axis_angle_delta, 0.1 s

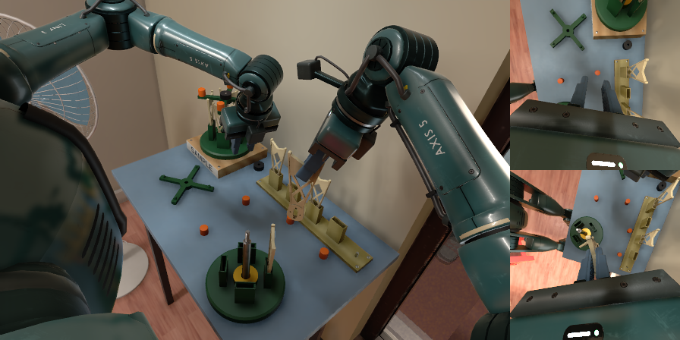R 437 -33 1112, -16 34 -93, 89 45 1, 5. L 482 186 1011, 10 35 -93, 95 -30 0, 26. Base. Camera 120 -270 1430, 51 58 -64, 77 -63 4

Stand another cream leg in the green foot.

right position: -5.6 0.3 -0.1; rotation: -0.05 0.06 1.00 7.1; gripper: 0.0
left position: 3.7 3.7 -0.3; rotation: 0.07 -0.05 1.00 5.1
base: 0.0 0.0 0.0
